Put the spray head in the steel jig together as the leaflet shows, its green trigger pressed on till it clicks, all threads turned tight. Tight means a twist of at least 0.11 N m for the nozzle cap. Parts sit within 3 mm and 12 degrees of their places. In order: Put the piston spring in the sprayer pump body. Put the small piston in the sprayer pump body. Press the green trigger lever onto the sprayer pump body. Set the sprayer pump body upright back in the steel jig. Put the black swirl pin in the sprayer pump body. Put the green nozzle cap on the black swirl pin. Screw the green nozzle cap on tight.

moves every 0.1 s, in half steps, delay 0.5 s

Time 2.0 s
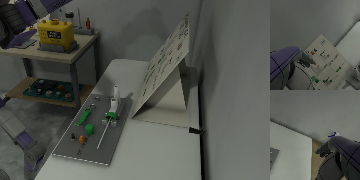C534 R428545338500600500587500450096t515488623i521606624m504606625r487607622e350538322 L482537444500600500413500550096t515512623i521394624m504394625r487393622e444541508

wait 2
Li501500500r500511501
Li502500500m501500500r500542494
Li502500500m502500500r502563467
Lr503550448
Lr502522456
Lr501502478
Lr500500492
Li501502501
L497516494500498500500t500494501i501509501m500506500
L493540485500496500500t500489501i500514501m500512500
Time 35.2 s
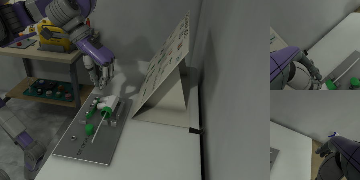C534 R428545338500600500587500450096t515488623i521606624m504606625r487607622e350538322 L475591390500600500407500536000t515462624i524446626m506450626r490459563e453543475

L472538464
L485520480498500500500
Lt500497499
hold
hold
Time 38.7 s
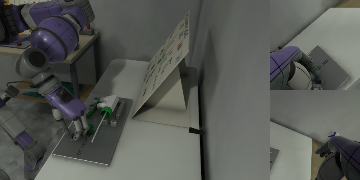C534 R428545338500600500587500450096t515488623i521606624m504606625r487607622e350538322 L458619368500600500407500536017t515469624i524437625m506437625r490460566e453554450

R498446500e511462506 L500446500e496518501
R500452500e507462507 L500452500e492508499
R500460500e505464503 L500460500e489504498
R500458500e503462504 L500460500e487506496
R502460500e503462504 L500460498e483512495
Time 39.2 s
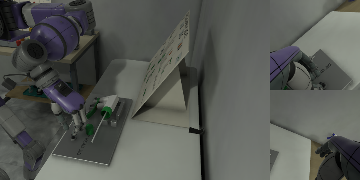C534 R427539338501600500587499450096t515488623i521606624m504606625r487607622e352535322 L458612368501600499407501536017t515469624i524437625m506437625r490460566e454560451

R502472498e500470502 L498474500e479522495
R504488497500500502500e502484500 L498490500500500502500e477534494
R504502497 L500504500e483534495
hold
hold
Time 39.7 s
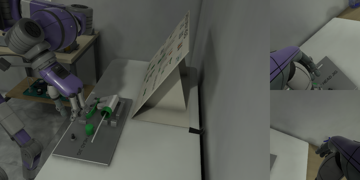C534 R427526338501600500586499450096t515488623i521606624m504606625r487607622e354526324 L458599368501600499407501536017t515469624i524437625m506437625r490460566e452562451

hold
L503498506502508498500t500502500i500498500m500498500
L506502511501516496500t500508500i500493500m500492500
L511504518503524493500t500513500i500488500m500487500
L516504524505530493500t500516500i500484500m500484500
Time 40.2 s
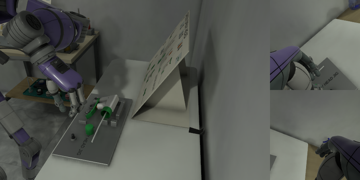C534 R428523338500600500587500450096t515488623i521606624m504606625r487607622e354522324 L458596368499600500407500536017t515469624i524437625m506437625r490460566e448569450

L518504525505534493500t500517500i500483500m500483500
L517506528503536491500t500518500i500483500m500483500
L517506528503538491500t500518500i500483500m500483500
L517504528505538491500t500518499i500483500m500483500
L519504527505536493500t500514498m500486499e509492553
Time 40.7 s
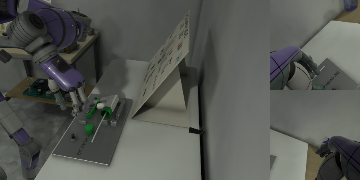C534 R428523338500600500586500450096t515488623i521606624m504606625r487607622e354522324 L459597370502600501411502545031t515476625i524430625m506430625r490460566e449569454

L519506527505536493500i500493499m500491500e507490554
L519506529505536491500m500496500
L517506530505538491500
L517506530505538493500
L517504528503538493500
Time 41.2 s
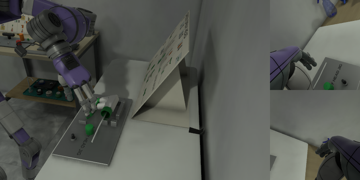C534 R428523338500600500586500450096t515488623i521606624m504606625r487607622e354522324 L464598377511599503430506572088t515504625i524401626m506402626r490460566e452569467

L519506529503538491500
L519506529505538491500
L519506529505536491500
L517506528505536493500
L519506529505536491500
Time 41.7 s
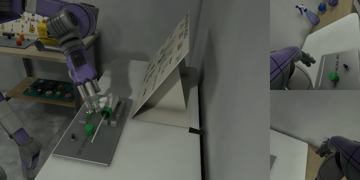C534 R428523338500600500586500450096t515488623i521606624m504606625r487607622e354522324 L468599384518598502455506589096t515512623i524394624m506393625r490460566e453567480

L519506529505538491500
L516506526505534493500
L514506522503528495500
L511504516503522495500
L508502511501514496500
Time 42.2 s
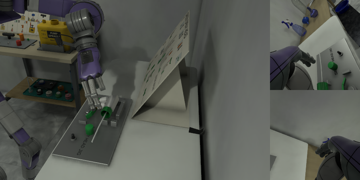C534 R428523338500600500586500450096t515488623i521606624m504606625r487607622e354522324 L474601392526596498490504599096t515512623i524394624m506393625r490460566e452566490

L505500505
L500500502500502500500
hold
L500500500
hold
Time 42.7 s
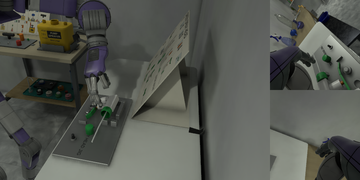C534 R428523338500600500586500450096t515488623i521606624m504606625r487607622e354522324 L477602398531595494516501599096t515512623i524394624m506393625r490460566e451565495

hold
hold
hold
hold
hold
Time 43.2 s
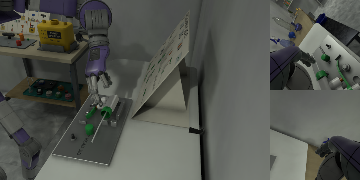C534 R428523338500600500586500450096t515488623i521606624m504606625r487607622e354522324 L478602399532595493521501598096t515512623i524394624m506393625r490460566e451565496

hold
hold
hold
hold
hold
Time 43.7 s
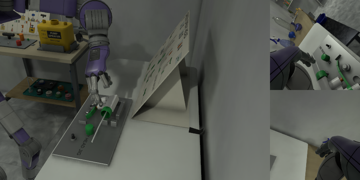C534 R428523338500600500586500450096t515488623i521606624m504606625r487607622e354522324 L478602399532595493521501598096t515512623i524394624m506393625r490460566e451565496

hold
hold
hold
hold
hold
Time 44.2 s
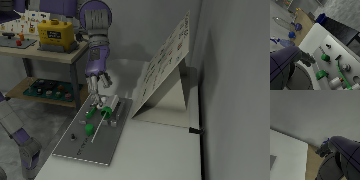C534 R428523338500600500586500450096t515488623i521606624m504606625r487607622e354522324 L478602399532595493521501598096t515512623i524394624m506393625r490460566e451565496

hold
hold
hold
hold
hold
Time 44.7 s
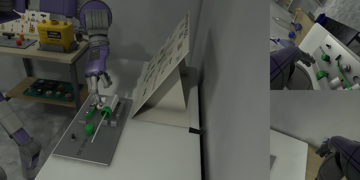C534 R428523338500600500586500450096t515488623i521606624m504606625r487607622e354522324 L478602399532595493521501598096t515512623i524394624m506393625r490460566e451565496

hold
hold
hold
hold
hold
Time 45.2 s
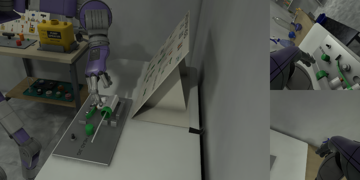C534 R428523338500600500586500450096t515488623i521606624m504606625r487607622e354522324 L478602399532595493521501598096t515512623i524394624m506393625r490460566e451565496

hold
hold
hold
hold
hold
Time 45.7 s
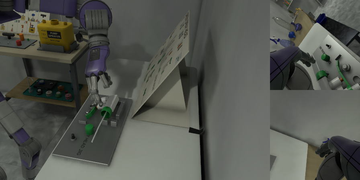C534 R428523338500600500586500450096t515488623i521606624m504606625r487607622e354522324 L478602399532595493521501598096t515512623i524394624m506393625r490460566e451565496

hold
L506514497
L510530496e501504494
R500500500 L512538496
L512536498
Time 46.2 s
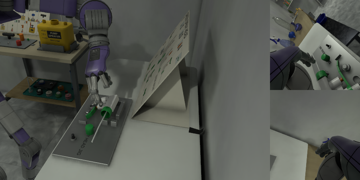C534 R428523338500600500586500450096t515488623i521606624m504606625r487607622e354522324 L478602399532595493521501598096t515512623i524394624m506393625r490460566e451565496

L510532498
L510526498
L506516497
L504512497
L502506500
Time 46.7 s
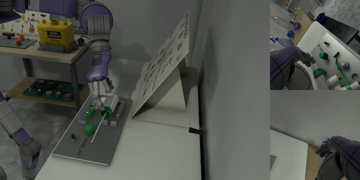C534 R428523338500600500586500450096t515488623i521606624m504606625r487607622e354522324 L480607398532595493521501598096t515512623i524394624m506393625r490460566e451566495

hold
hold
Lt500492502i500506501m500503500
Lt500490502i500508501m500509500
Lt500491501i500507501m500512500
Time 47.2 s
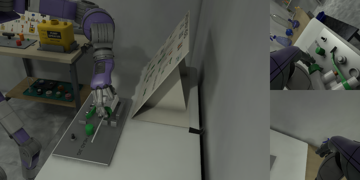C534 R428523338500600500586500450096t515488623i521606624m504606625r487607622e354522324 L482613398532595493521501598096t515512623i524394624m506393625r490460566e450569494

Lt500499500i500506500m500505500
Lt500498501i499502501m501500500
Lt500491502i499503501m500502500r500500499
Lt501483502i499505501m500505500r500500497
Lt501482502i500508501m500507500
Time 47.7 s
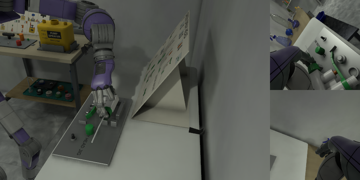C534 R428523338500600500586500450096t515488623i521606624m504606625r487607622e354522324 L482613398532595493521501598094t515507624i524400625m506397625r490460566e450569494

Lr500500497
Lm500508500r500500497
hold
Lr500500497
hold
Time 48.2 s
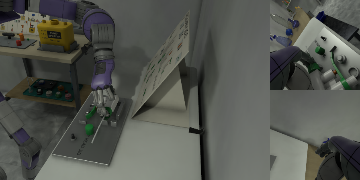C534 R428523338500600500586500450096t515488623i521606624m504606625r487607622e354522324 L482613398532595493521501598089t515505624i524402625m506401625r490460565e450569494

Lr500499497
hold
hold
L500500498501500504500r500499499
L502498498502500510500
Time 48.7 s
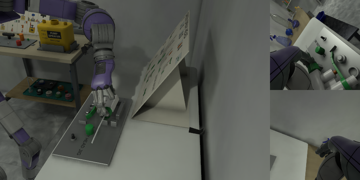C534 R428523338500600500586500450096t515488623i521606624m504606625r487607622e354522324 L482613398532595493521500598088t515505624i524402625m507402625r490460560e450569494

L506496499502500514500
L508496499503498516500r500499499
L510496498503498520500
L512498498503500520500
L514500498503500520500
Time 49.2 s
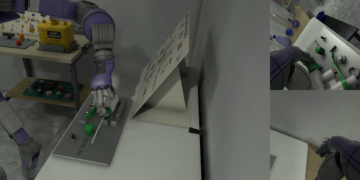C534 R428523338500600500586500450096t515488623i521606624m504606625r487607622e354522324 L482613398532595493521500598088t515505624i524402625m507402625r490459557e450569494

L514500498505500519500
L514500498505498519500
L512500498503498516500
L508502499502498512500
L506502501501500508500
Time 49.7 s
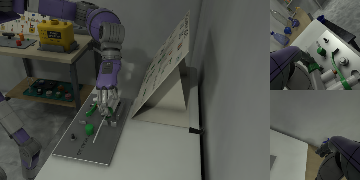C534 R428523338500600500586500450096t515488623i521606624m504606625r487607622e354522324 L484613397517599495520501598088t515505624i524402625m507402625r490457556e451568489

L502500500
L502500500500500502500
hold
hold
L500502502500500502500t501479502i499510501m499510500
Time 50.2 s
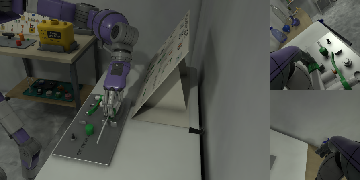C534 R428523338500600500586500450096t515488623i521606624m504606625r487607622e354522324 L486613397501600498519502598088t515505624i524402625m507402625r490457556e452568482

L502506502501500506500t502462500i499518502m499518500r500500501
Lt503446494i498527501m499526498
L500506500t502459499i499520502m500520499
Lt500487501i500507501m500507500r500500499
Lt500502500i500499500m500499500r500500499
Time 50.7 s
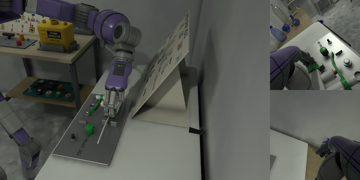C534 R428523338500600500586500450096t515488623i521606624m504606625r487607622e354522324 L486613397499600499519502598088t515505624i524402625m507402625r490457556e452568481

Lt500502500i500499500m500499500
Lt500502500i500498500m500498500
Lt500501500i500498500m500498500
Lt500504499i500495499m500494500r500501502
Lt500505499i500495499m500494500r500501505
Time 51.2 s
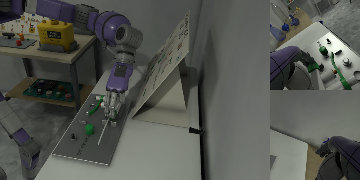C534 R428523338500600500586500450096t515488623i521606624m504606625r487607622e354522324 L486614397496600499519502598087t515504625i524402625m506402625r490457556e452569480

Lr500501505
Lr500501506
L500496500r500501505
L500480500r500501504
L498462500t500492501i499507501m500503500r500501503
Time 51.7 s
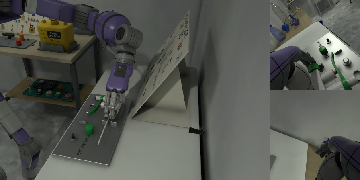C534 R428523338500600500586500450096t515488623i521606624m504606625r487607622e354522324 L486614397496600499519502598096t515509624i524398625m506398625r490457556e452569480

L492460503499498492500t500487501i499512501m500509500
L485470508497500484500t500484501i500514501m500512500
L476482512496500476500t500496501i500502500m500512500e498488553
L472486513495500470500t500501501i500500501m500512500
L468488513494500464500m500508500
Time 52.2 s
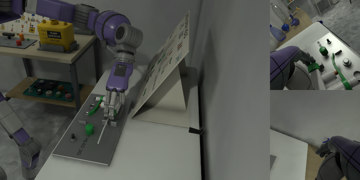C534 R428523338500600500586500450096t515488623i521606624m504606625r487607622e354522324 L486613397496600499519502598096t515513623i524394624m506394625r490459565e452568480

L466490514492502465500t501476501i499512502r500499498
L464494516492502465500t502455497i499522501m500515498r500500497
L464496516494502464500t504442490i498529499m500525495r500500497
L466502516494500464500t505446491i498532499m500529494r500500497
L466508518494500464500t505448491m500531494r500500497
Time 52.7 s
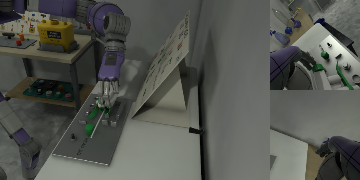C534 R428523338500600500586500450096t515488623i521606624m504606625r487607622e354522324 L483606399512599497519501598086t515506624i524401625m506407625r490460566e452565490

L469514519494500464500t506449491r500500497
L471518523496500464500r500500497
L474524525497500466500
L476530524499500466500t506447490i499532501m501529495r500499497
L478536524499498466500
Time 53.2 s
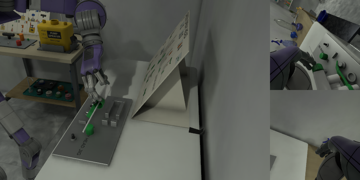C534 R428523338500600500586500450096t515488623i521606624m504606625r487607622e354522324 L475603402544589490520501598082t513500624i524401625m506405626r490460563e449565503

L481532517496498464500t510446484i499518497m501547489
L482532513496500464500t513450483i499517494m501556488r500499499
L486536512497500466500e476536514
L490544514495498466500i500507497r500499499e474538512
L492552511495498466500t513452482m502556491r500499499
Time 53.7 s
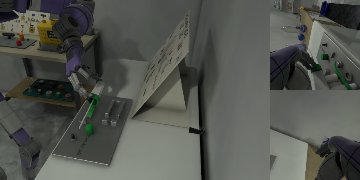C534 R427523337500600500586500450096t515488623i521606624m504606625r487607622e354522324 L468603406570570484520502598069t509493624i523418626m504399626r490459558e444570511

L499548508495500468500
L503552508497500472500
L507550507498498478500
L507536503499498484500
L504512499500500488500t505487495i499509498m499517497
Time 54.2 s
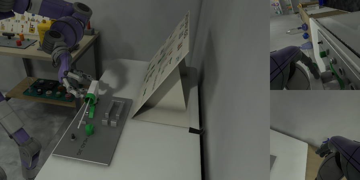C534 R427523338500600500587500450096t515488623i521606624m504606625r487607622e354522324 L464607409589542481520501598050t507482623i521445620m504389623r490458556e438579515

L500506500501500496500t501526511i502491504m500495505r500502507
Lt500527511i502490504m501493505
Lm501491504r500501506
L500500500r500501505
R500500500
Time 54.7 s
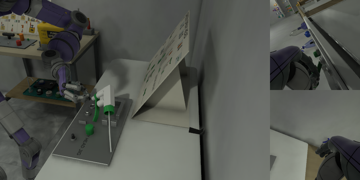C534 R428523338500600500586500450096t515488623i521606624m504606625r487607622e354522324 L464614410596519480520500598000t515447613i522442621m506440618r490457556e432588516

L499500496498496498500m500499501
L501502492494492499500
L502504486488484498500
L501506482484478499500
L500506478481474497500
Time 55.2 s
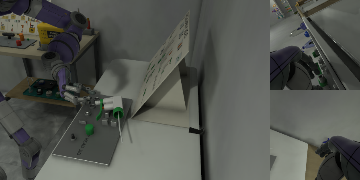C534 R428523338500600500586500450096t515488623i521606624m504606625r487607622e354522324 L464615410596517480520500598025t515473624i524433625m506433625r490459564e432588516

L500506476481472497500
L500504478481472497500
L500506478481474497500
L499504482485480496500
L500504488489486498500
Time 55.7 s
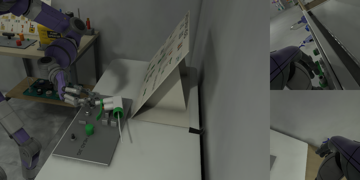C534 R428523338500600500586500450096t515488623i521606624m504606625r487607622e354522324 L464615408598515489510507599026t515474624i524433625m506432626r490460566e430595510

L501500494494492499500
L499500496498496500500
hold
L500500500
hold
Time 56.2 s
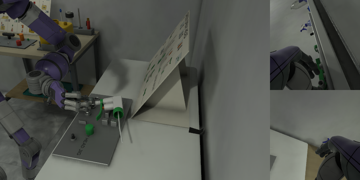C534 R428523338500600500586500450096t515488623i521606624m504606625r487607622e354522324 L464617403599512509488523597026t515474624i524433625m506432626r490460566e424607496

L506500501
L515502504e511490504
L521502505
L523502504
L519504503
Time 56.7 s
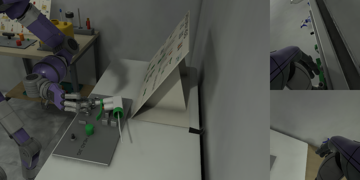C534 R428523338500600500586500450096t515488623i521606624m504606625r487607622e354522324 L464617402598512513485525596026t515474624i524433625m506432626r490460566e423609494

L517502503
L510502500
hold
L500500500
Lt500499500m500501500
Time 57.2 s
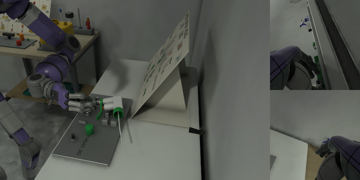C534 R428523338500600500586500450096t515488623i521606624m504606625r487607622e354522324 L468617403598512513485525596026t515474624i524433625m506432626r490460566e425607495

Lt500494500i500504500m500506500
hold
Lt500495500i500504500m500506500
Lt500495500i500504500m500506500
Li500504501m500506500
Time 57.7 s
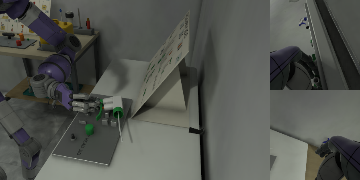C534 R428523338500600500586500450096t515488623i521606624m504606625r487607622e354522324 L470617403598512513485525596026t515474624i524433625m506432626r490460566e426607495

Lt500500499i500504500m500506499
Lt500501500i500505500m500501499
Li500506500
Li500506500
Lt501492498i499502499m500505499
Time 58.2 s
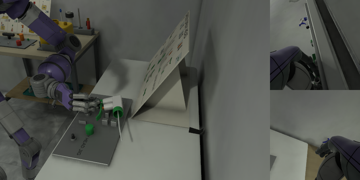C534 R428523338500600500586500450096t515488623i521606624m504606625r487607622e354522324 L470617404598512513485525596014t515468625i524437625m506440626r490460566e426607495

Lt502481494i498505497m500509497r500500498
Lt503473489i497509495m499513494r500500497
Lt503479492m499510495r500500497
Lt501496499i500504499m500503499r500500497
Lt500500501i500501500m500502500r500500497
